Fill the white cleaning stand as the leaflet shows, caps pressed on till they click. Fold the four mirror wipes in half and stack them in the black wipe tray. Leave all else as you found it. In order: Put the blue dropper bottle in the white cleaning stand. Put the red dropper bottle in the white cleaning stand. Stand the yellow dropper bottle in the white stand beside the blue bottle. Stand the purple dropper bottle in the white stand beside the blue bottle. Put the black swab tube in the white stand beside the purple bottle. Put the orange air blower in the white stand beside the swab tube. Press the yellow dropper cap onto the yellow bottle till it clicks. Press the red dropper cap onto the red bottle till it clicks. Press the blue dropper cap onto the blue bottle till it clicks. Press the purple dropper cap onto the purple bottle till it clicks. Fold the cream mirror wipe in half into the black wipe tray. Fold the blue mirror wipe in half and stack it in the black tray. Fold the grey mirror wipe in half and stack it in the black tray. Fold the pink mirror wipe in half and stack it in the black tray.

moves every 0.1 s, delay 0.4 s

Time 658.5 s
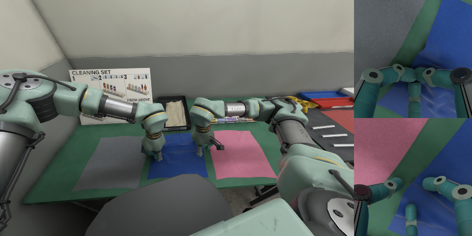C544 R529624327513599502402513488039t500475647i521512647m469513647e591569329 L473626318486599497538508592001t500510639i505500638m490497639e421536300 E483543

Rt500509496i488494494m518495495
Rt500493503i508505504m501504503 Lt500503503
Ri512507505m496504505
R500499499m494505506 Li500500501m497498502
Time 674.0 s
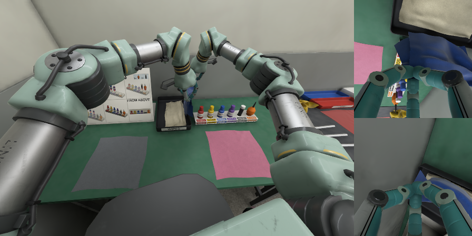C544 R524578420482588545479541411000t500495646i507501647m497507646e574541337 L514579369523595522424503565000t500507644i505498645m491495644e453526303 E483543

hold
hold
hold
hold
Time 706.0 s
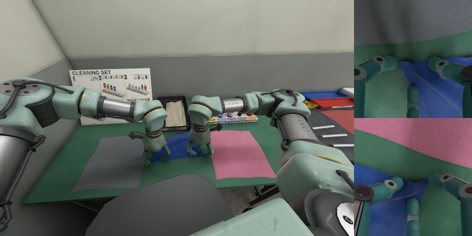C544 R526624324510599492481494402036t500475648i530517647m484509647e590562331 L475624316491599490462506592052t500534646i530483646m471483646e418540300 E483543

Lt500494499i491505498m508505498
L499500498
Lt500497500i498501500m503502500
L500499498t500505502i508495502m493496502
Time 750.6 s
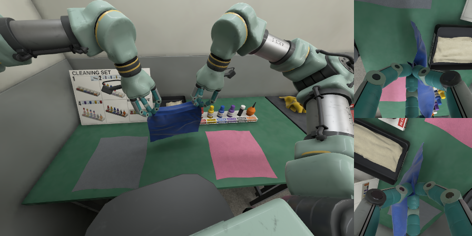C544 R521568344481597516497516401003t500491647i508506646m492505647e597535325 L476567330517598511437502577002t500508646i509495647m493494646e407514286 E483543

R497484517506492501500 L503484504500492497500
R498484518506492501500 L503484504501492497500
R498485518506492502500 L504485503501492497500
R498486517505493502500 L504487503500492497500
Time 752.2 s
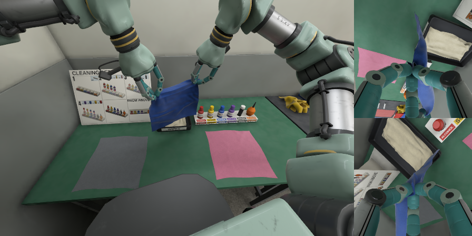C544 R519555361471592525520532407003t500491647i508506646m493505647e595530324 L480555335523596516420510559002t500508646i509495647m493494646e409510284 E483543

R499498502501499500500 L500498499500499500500
R498497506502497499500 L501497500500497499500
R497497511503495499500 L504497502500495498500
R496496514504493498500 L505497503499493498500
R495496518505492498500 L506497504499491497500
R494495520506491497500 L507496505499490497500
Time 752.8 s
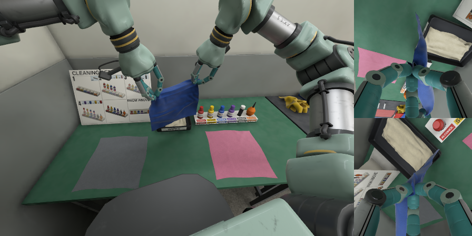C544 R519555362471592526521532408003t500491647i508506646m493505647e595530324 L480555335523596516419510558002t500508646i509495647m493494646e410510285 E483543

R493496521507490497500 L508495506499489497500
R493496521507490497500 L508496506498489497500
R493496521507490497500 L508496507498489497500
R493496521507490497500 L508497507498489496500
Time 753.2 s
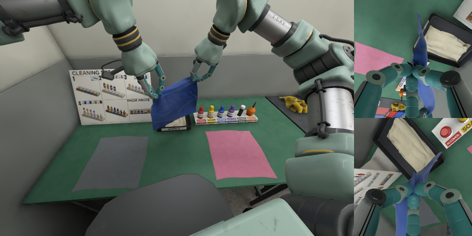C544 R517554368470592527529536411003t500491647i508506646m493505647e592529326 L482554337525595518415513551002t500508646i509495647m493494646e411510286 E483543

R493497520507490497500 L508497508499489496500
R493497520506491498500 L507497508499489496500
R492497519506491498500 L507498508499490497500
R492497519506491497500 L508498509499490497500
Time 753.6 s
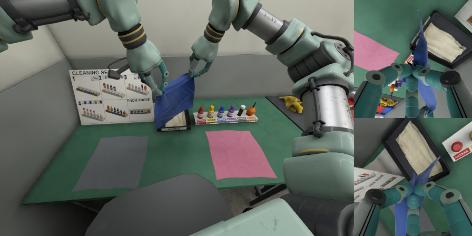C544 R515553376470590531541541419002t500491647i508506646m493505647e588528327 L485553340526595519409517538002t500508646i509495647m493494646e415510287 E483543

R492498519507490497500 L508499509498490497500
R492499519508491497500 L508498509498489497500
R491499519508491496500 L508499510498489497500
R491499518508492496500 L508499511498490497500
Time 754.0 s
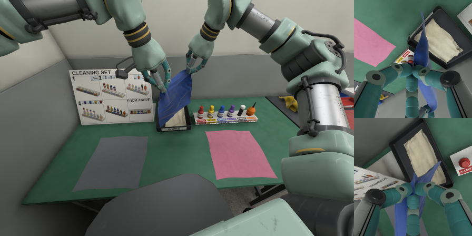C544 R512552383469589534552546427002t500491647i508506646m493505647e584528329 L488552343527594521406522526002t500508646i509495647m493494646e418510289 E483543

R490498518508492496500 L508499512498490498500
R490499518508492496500 L508499512498491498500
R489499518508492496500 L509499512498490498500
R489500518509492496500 L509500513498490497500
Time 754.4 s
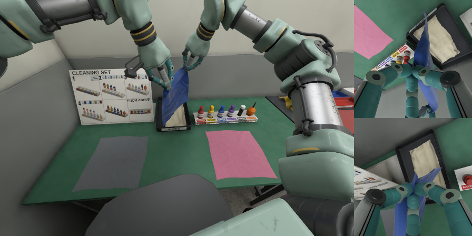C544 R510552391469587538561549438002t500491647i508506646m493505647e580528330 L491552347528594522404525513002t500508646i509495647m493494646e422511291 E483543

R489500517509492496500 L508500514498490497500
R489500517508492496500 L508500514498490498500
R490500517508492496500 L508500514498490498500
R490500516508492496500 L508500514498491498500
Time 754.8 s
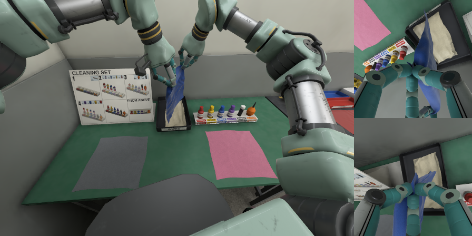C544 R506552398469585543569551449002t500491647i508506646m493505647e575528332 L494552352528594522404528500002t500508646i509495647m493494646e428512293 E483543

R492501516508493495500 L507501515498491498500
R492502516507493495500 L507502514498491498500
R493506516506494494500 L507505514498492499500
R494509515504495494500 L506509514498493501500
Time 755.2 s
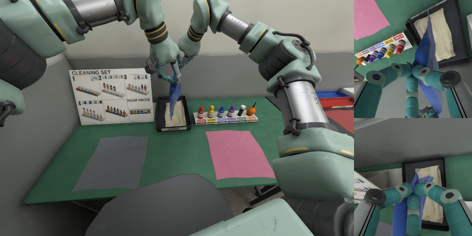C544 R502553405468582548577552462002t500491647i508506646m493505647e571529333 L497553358527593523406531488002t500508646i509495647m493494646e434513295 E483543

R495512513503496494500 L505513513498494502500
R496513511502497495500 L505513511498495502500
R497511508502498496500 L503511508498496501500
R497507505 L502507505499497501500
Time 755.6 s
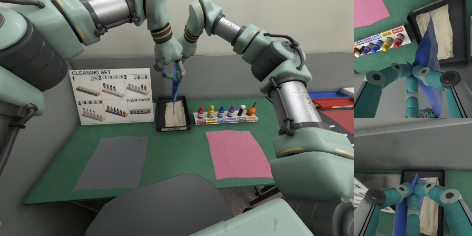C544 R502554412470580552582549472002t500491647i508506646m493505647e567529336 L501553365527594522408532478002t500508646i509495647m493494646e443514298 E483543

R498503502 L500504501
R499501499500499499500
R499499498
hold
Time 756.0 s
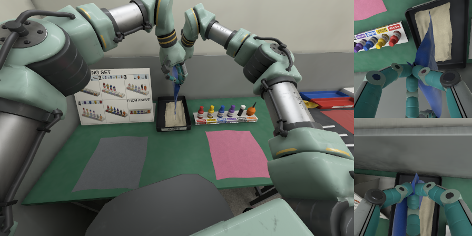C544 R501558417472581552586545476002t500491647i508506646m493505647e564531337 L503558370524595521409529471002t500508646i509495647m493494646e450517300 E483543

hold
hold
hold
hold
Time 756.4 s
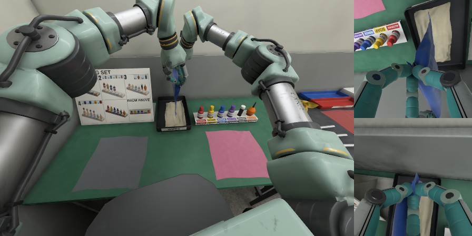C544 R500559417473581552587544477002t500491647i508506646m493505647e563531337 L503559370523595521409529470002t500508646i509495647m493494646e451517300 E483543

hold
hold
hold
hold
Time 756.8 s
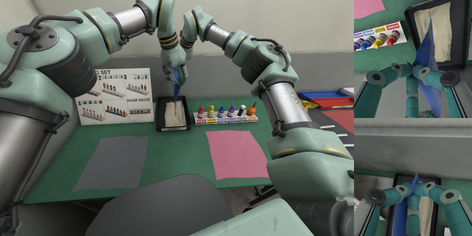C544 R498560416472581552587544478002t500491647i508506646m493505647e562532336 L502560369523595521409529470002t500508646i509495647m493494646e449518298 E483543

R501500498 L500500497
R502501498 L501502497
R504504499 L503505497
R505505499 L505507498
R506507499 L507509498499499500500
R506507499 L508509498
R507508499 L508510498
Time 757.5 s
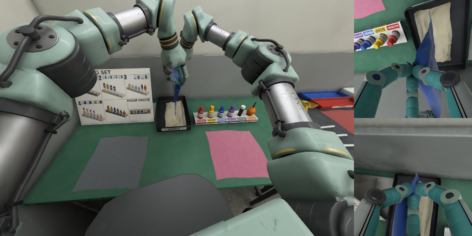C544 R499561416472581552587544478002t500491647i508506646m493505647e563532336 L502561369523595521409529470002t500508646i509495647m493494646e449519299 E483543

R507507499500499499500 L508510498
R507508499 L507510498
R507508499 L507510498500499500500
R507508499 L508510498
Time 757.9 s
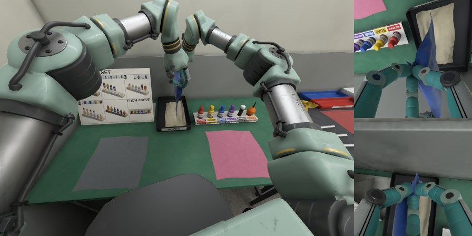C544 R501564416472581552587544478002t500491647i508506646m493505647e565534336 L505564369523595521409528469002t500508646i509495647m493494646e452521299 E483543

R507507499500499500500 L508510498499499500500
R507507499 L509510498499499501500
R507507499500499499500 L508509498
R506506498 L508508498
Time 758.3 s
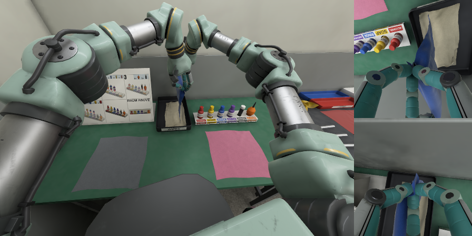C544 R506566418473581552587543478002t500491647i508506646m493505647e569535337 L509567371522595521409528469002t500508646i509495647m493494646e455522302 E483543

R505505498 L506507498500499500500
R504503499 L504505498
R503502499500499500500 L503503498
hold
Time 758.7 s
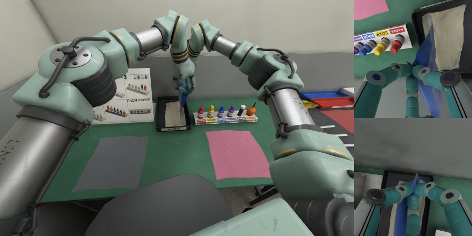C544 R509569418473581551588543479002t500491647i508506646m493505647e572537337 L513571371521596520409527467002t500508646i509495647m493494646e459525302 E483543

hold
hold
hold
hold
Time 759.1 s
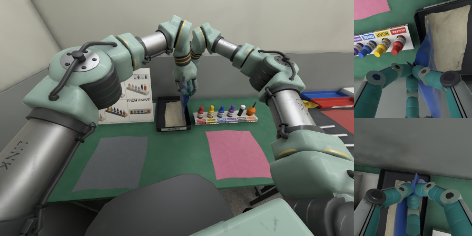C544 R510571418473582551588542479002t500491647i508506646m493505647e573538336 L514573371521596520410527467002t500508646i509495647m493494646e461526302 E483543

L499499497499500500500
hold
L499499497
hold
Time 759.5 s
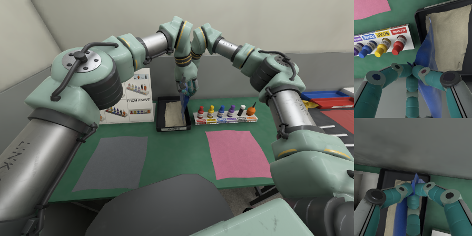C544 R510571418472582551588542480002t500491647i508506646m493505647e573538336 L515573371521596520410527467002t500508646i509495647m493494646e461526302 E483543

hold
hold
R499501498 L498501497
R498503498 L497503497
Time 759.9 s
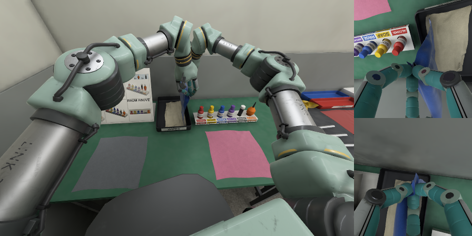C544 R510571418472582551588542480002t500491647i508506646m493505647e573538336 L515573371521596519410527466002t500508646i509495647m493494646e462526302 E483543

R497507498499500500500 L496507497
R495508498 L495509497
R492509498 L493510497
R491509498 L490509497
R489508498500500499500 L487508497
R487507498 L486508496499499500500
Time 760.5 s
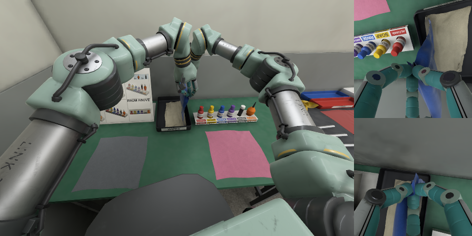C544 R510573418472582550588542479002t500491647i508506646m493505647e572539337 L514575371521596519410526466002t500508646i509495647m493494646e459527303 E483543

R486507498 L485507496
R487508497 L486508496499499501500
R489508498500499500500 L487508497
R488509498 L488509497499500501500
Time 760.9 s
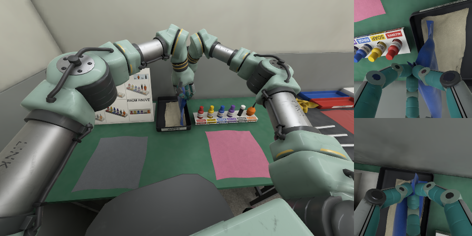C544 R507576417473582550588542479002t500491647i508506646m493505647e570540338 L511579371521596519410527466002t500508646i509495647m493494646e454528304 E483543

R488509498 L487509498
R488509498 L487509497
R489509498 L488509497
R489510497 L488509497499500500500
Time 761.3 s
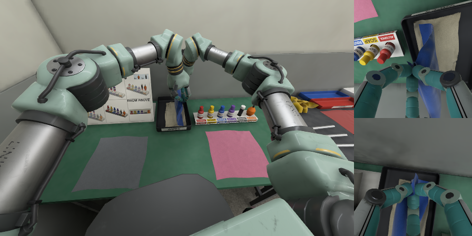C544 R500581416473583549589541480002t500491647i508506646m492505647e566543337 L505583369520596518410525465002t500508646i509495647m493494646e448530303 E483543

R488510497 L488510497
R488510497 L488510497
R489510498500500499500 L488510497499499500500
R489510498 L488510497
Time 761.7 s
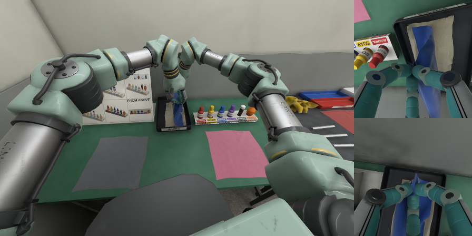C544 R498584417473583549589541480002t500491647i508506646m492505647e565544339 L502586370520596517410525465002t500508646i509495647m493494646e445531305 E483543

R489510498500499499500 L489510497
R489510498 L488509497
R489510498500499500500 L488509497499499500500
R489510498 L488510497
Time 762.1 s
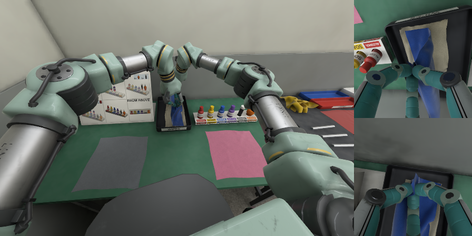C544 R494588417473583549589541480002t500491647i508506646m493505647e562546340 L498590370520597516410524464002t500508646i509495647m493494646e441533305 E483543

R489510497500499500500 L488510498499499500500
R489510497 L488510498499499500500
R489510498500499499500 L488510497
R489510498 L488510497499499500500
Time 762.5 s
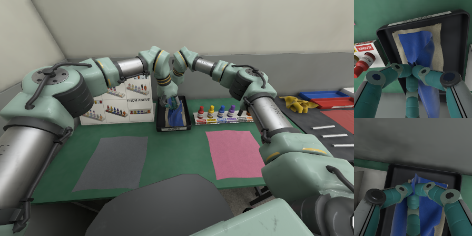C544 R489593415473583549590540481002t500491647i508506646m492505647e557549339 L493595368519597516410524463002t500508646i509495647m493494646e436536303 E483543

R489510498500499499500 L488510497
R490510498 L489510497499499500500
R491509498 L490509497
R492508498 L491507498
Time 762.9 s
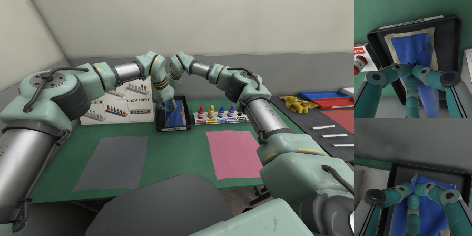C544 R485597415473583548590540482002t500491647i508506646m492505647e554552339 L489599368519597515411524462002t500508646i509495647m493494646e433539303 E483543

R494505498500499500500 L493505498
R496503498 L495503498499500500500
R498501498
hold
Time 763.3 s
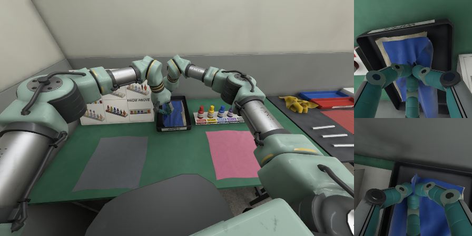C544 R482601414473584548590539483002t500491647i508506646m492505647e551554339 L485603367519597514411523460002t500508646i509495647m493494646e430541303 E483543

hold
hold
hold
R501499498 L501500498
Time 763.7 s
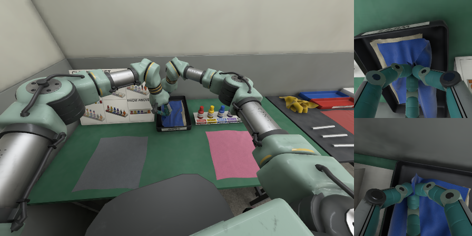C544 R481603414472584547590539483002t500491647i508506646m492505647e550554339 L484604367519597513411523460002t500508646i509495647m493494646e430541303 E483543

R504501499500501499500 L504501499
R507503499 L507502499500500501500
R509504500499501499500 L509503499
R512505500499500499500 L511504499499500501500
R513506500499501498500 L511505499
R513507499499501498500 L512506499499501500500
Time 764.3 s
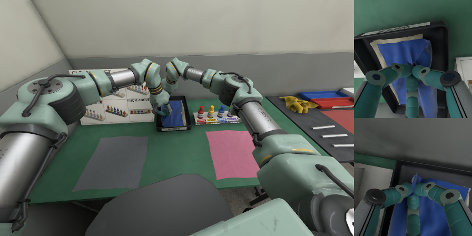C544 R481603414473584547591539483002t500491647i508506646m492505647e551555339 L484605367519597513411523460002t500508646i509495647m493494646e431542304 E483543

R512507499499501498500 L511507499
R512507499 L512507499499501501500
R513507500499501498500 L512508499
R513508500 L512508499499501501500
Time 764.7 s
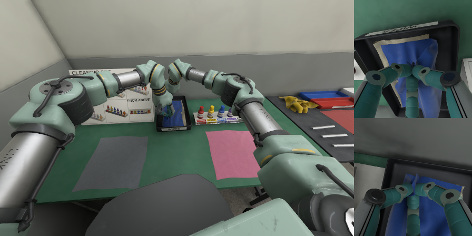C544 R486606415475585546591537482002t500491647i508506646m492505647e553556339 L488607368518598512411521460002t500508646i509495647m493494646e436543305 E483543

R512508499499502498500 L511509499499501501500
R511509499 L510509499
R511509499500501498500 L509509499499501501500
R512510499500500498500 L508510499
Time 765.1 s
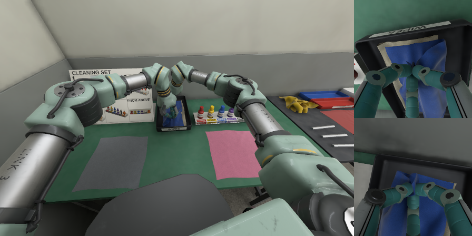C544 R490609415477586545592535480002t500491647i508506646m492505647e555557339 L493610368517598510410520461002t500508646i509495647m493494646e441546305 E483543

R511510499500500498500 L507510499499500501500
R509509500500500498500 L506509499
R507507500500500498500 L505508499499499500500
R505505499500500498500 L503506499
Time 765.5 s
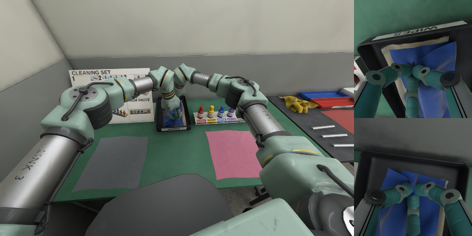C544 R494613416479587545592533479002t500491647i508506646m492505647e557558339 L496614369516598509409518462002t500508646i509495647m493494646e447548306 E483543

R503503499 L502504498
R502501499
L500500498500500501500
R500499498
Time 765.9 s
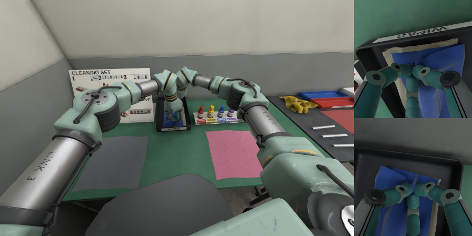C544 R500616417481587545593531478002t500491647i508506646m493505647e560559340 L500616370516598507409517461002t500508646i509495647m493494646e452550307 E483543

hold
L499498497
hold
hold
